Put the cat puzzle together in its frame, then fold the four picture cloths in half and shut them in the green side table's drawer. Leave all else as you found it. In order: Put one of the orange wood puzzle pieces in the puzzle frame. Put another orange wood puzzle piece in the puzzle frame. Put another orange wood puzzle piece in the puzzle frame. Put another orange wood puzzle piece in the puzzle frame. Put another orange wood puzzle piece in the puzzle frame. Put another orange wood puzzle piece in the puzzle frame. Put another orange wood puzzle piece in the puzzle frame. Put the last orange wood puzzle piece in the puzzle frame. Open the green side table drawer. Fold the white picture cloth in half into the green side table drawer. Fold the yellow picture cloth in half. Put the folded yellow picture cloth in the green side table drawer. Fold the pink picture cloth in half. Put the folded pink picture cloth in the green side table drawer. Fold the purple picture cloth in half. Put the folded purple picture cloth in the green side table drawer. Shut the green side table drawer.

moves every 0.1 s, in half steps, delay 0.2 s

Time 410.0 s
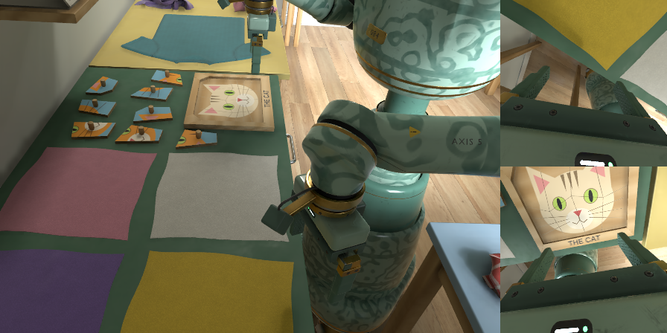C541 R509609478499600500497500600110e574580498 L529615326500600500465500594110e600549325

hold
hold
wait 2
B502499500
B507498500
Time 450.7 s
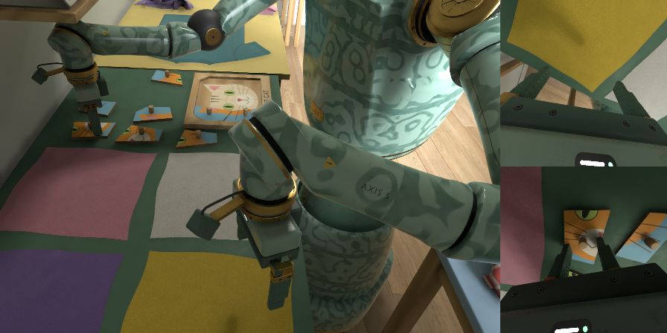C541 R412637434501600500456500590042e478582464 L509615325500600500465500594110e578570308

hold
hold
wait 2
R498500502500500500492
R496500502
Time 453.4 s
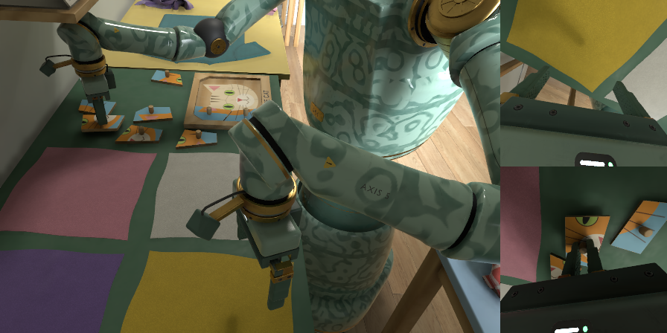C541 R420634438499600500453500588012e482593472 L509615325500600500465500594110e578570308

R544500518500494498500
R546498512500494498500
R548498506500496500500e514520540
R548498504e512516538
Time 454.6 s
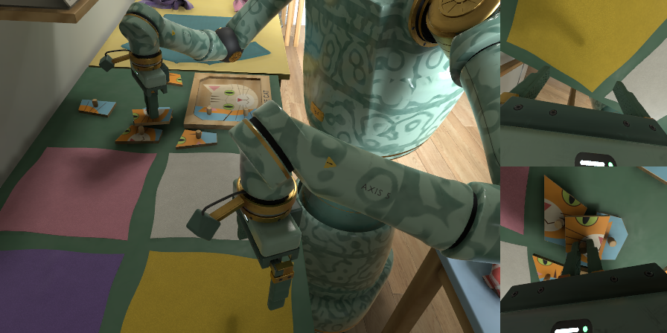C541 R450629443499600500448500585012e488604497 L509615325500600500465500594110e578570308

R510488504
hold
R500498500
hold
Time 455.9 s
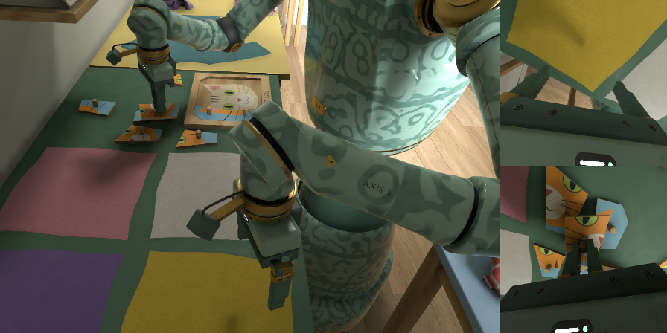C541 R452628444500600500448500585012e491599499 L509615325500600500465500594110e579568310

R502502500e534482482 L502502502e504484514
Re534478480 Le506482516
Re534474480 Le504482516
R502500502e534472480 Le504482516
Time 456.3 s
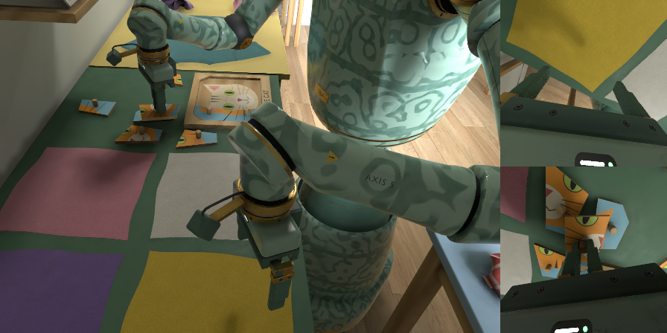C541 R452628443500600500448500585012e498595495 L509616325500600500465500594110e580565313

Re532470480 Le504482516
Re530468480 Le504480516
Re528466480 Le502478516
Re524464480 Le502478516
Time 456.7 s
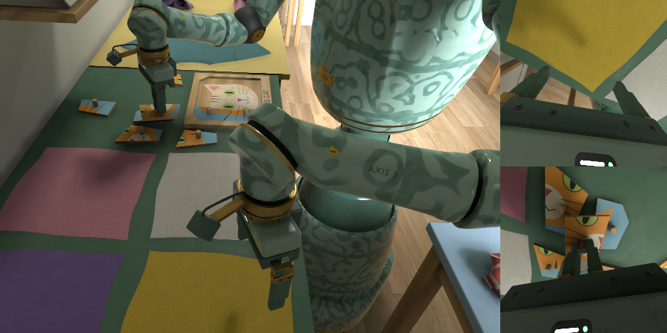C541 R452628444500600500448500585012e505588491 L509616325500600500465500594110e581561316

Re522464482 Le502480518
Re520462482 Le502478518
R502498500e518460484 L502498500e502478518
Re514460486 Le500478516
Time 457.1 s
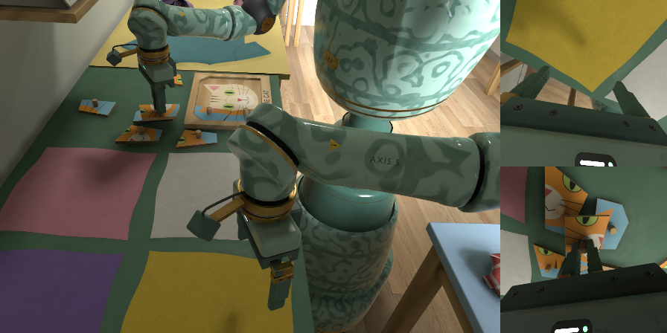C541 R452628444500600500448500586012e510580487 L509616325500600500465500594110e581556320

Re510466488 Le500480514
Re508472490 L500496502e500484510
Re506476492 Le500486508
R502496502e504480494 Le500488508
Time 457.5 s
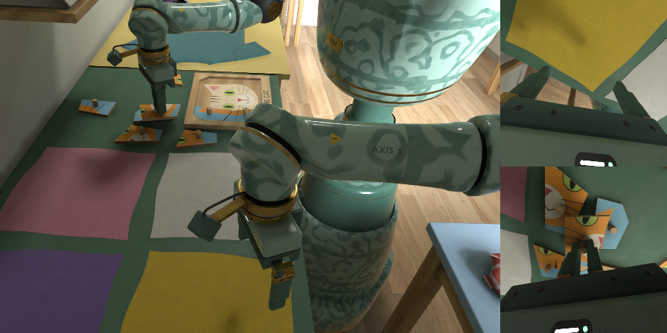C541 R452628444500600500448500586012e512572484 L509615325500600500465500594110e581551323

Re502486496
hold
hold
hold
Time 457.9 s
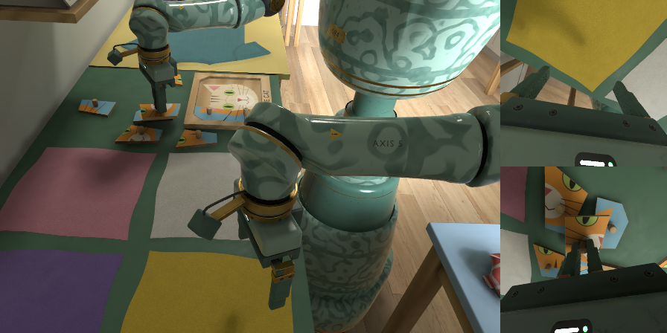C541 R452628444500600500448500586012e513569483 L509616325500600500465500594110e581550325

hold
R510498510500498500500e512502500
R520498520e528512502
R532496532e544522508
R540496544e548526522
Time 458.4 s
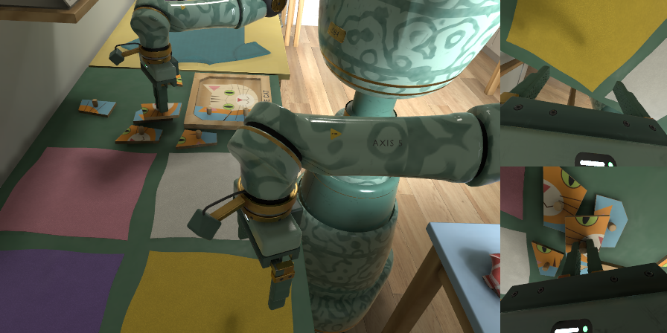C541 R455628447500600499447500585012e516570483 L509616325500600500465500594110e581549325

R542498548e544524536
R542498548502498498500
R542498548
R544498546
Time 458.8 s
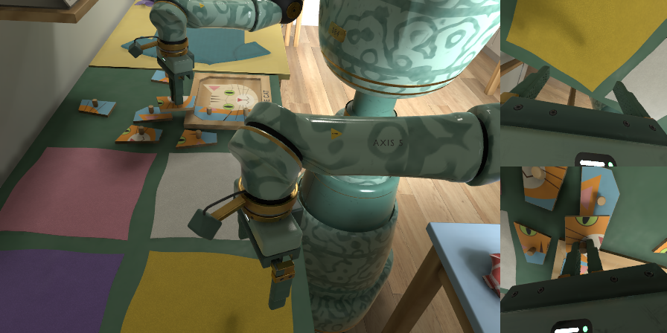C541 R463627456500600500447500585012e527576490 L509615325500600500465500594110e581549325

R548498540e542512544
R552500532e544510540
R556504526e548508532
R558504522e552506528
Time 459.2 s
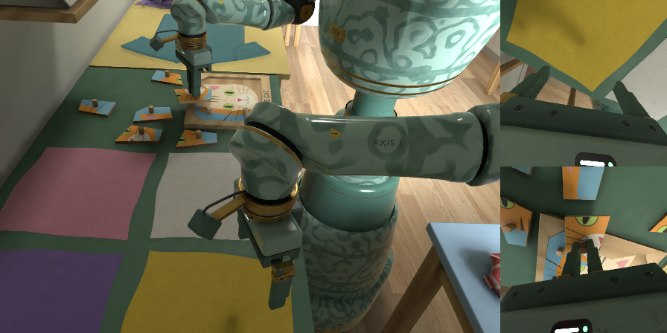C541 R474627465500600500447500585012e537578500 L509615325500600500465500594110e581549325

R558504520e554504526
R558504520e554502524
R560504518e556498522
R560508514e556496516
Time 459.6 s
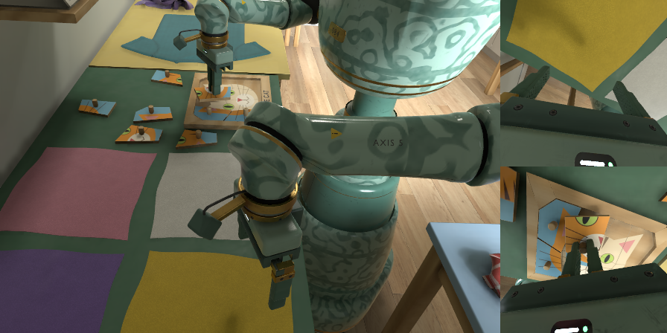C541 R488628470500600500447500585012e549579506 L509615325500600500465500594110e581549325

R560514504e558496506
R556518496e556494498
R546516494e544494496
R532510494
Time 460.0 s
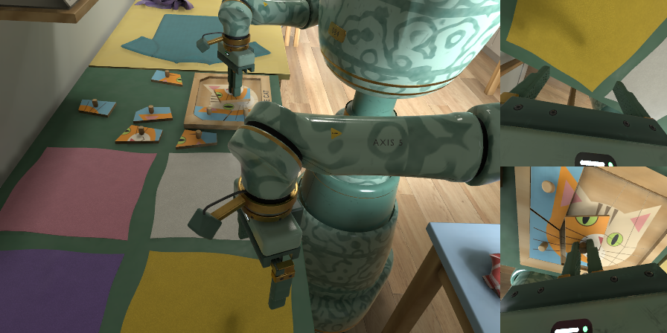C541 R500631471500600500447501585012e562578507 L509615325500600500465500594110e581549325

R518506496
R506502500
hold
hold
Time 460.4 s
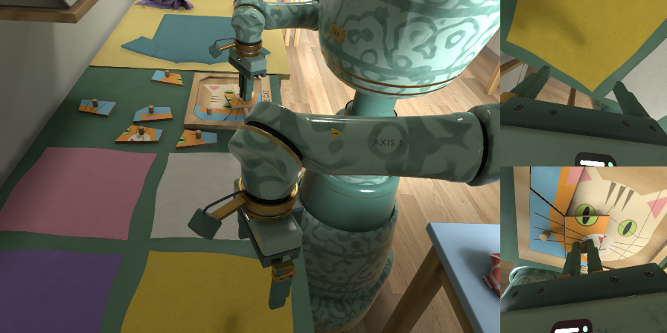C541 R504632470500600500447501585012e566578507 L509615325500600500465500594110e581549325

hold
R502502502
R502504502
hold
R500502500
R500504500
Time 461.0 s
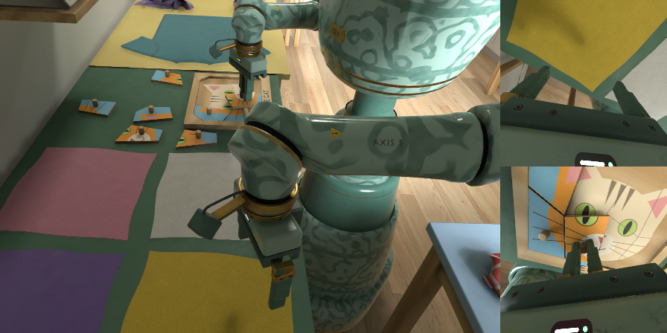C541 R504633470501600500447501585012e566578507 L509615325500600500465500594110e581549325

R500504500
R500504500
R500504500
R500504500
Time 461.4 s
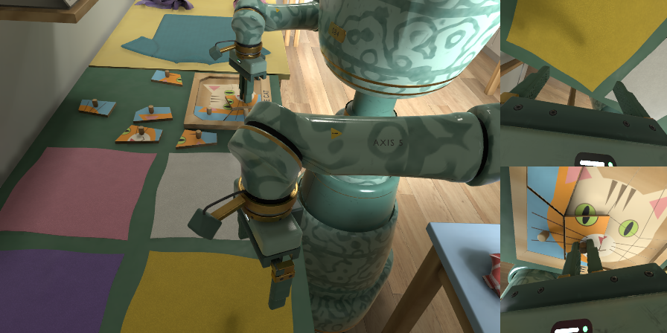C541 R504634470500600500447501585012e567578506 L509615325500600500465500594110e581549325

R500504500
hold
R500502502
hold
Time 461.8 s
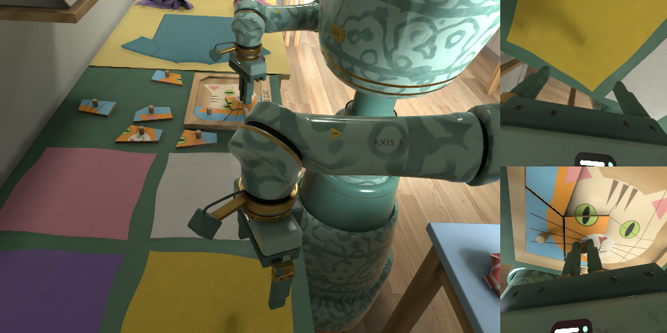C541 R504635470501600500447501585012e567578506 L509615325500600500465500594110e581549325

hold
R502500500
R502502500
R500502500
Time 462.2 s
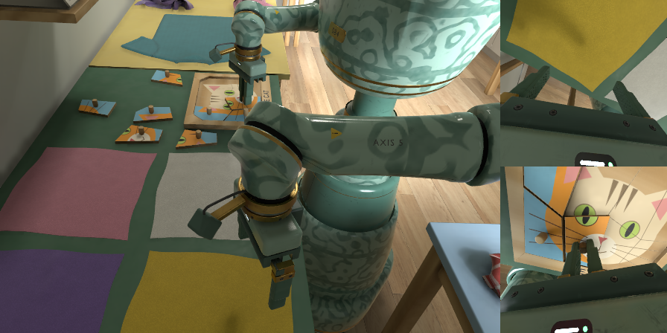C541 R504635470500600500447500585012e567578506 L509615325500600500465500594110e581549325

R500500500
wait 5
R502500498
hold
R502498498
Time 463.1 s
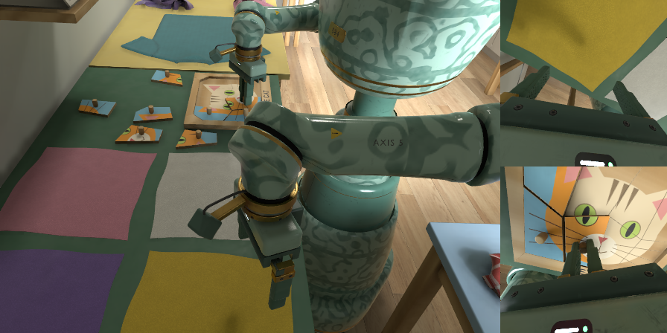C541 R504635470500600500447501585012e567578505 L509615325500600500465500594110e581549325

R502498498
R502500498
hold
hold
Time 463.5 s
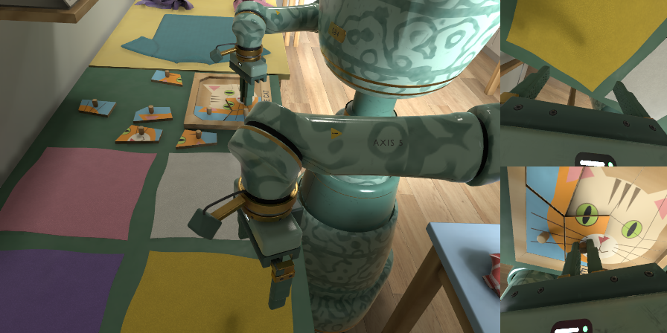C541 R505635470500600500447501585012e567578505 L509615325500600500465500594110e581549325

hold
hold
R502500500500500500522
hold
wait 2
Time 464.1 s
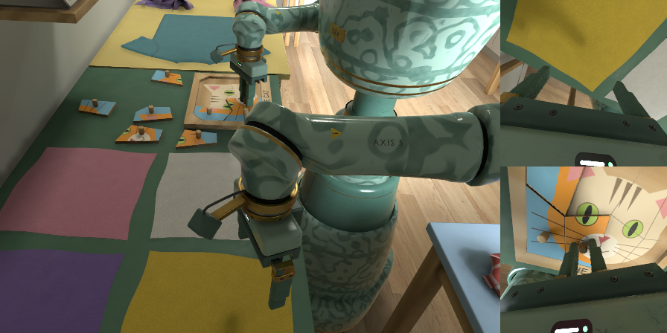C541 R505635469500600500447501585034e568578505 L509615325500600500465500594110e581549325

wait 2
R500486500
R496472502500500500503
R484470510
R470474518500500500504
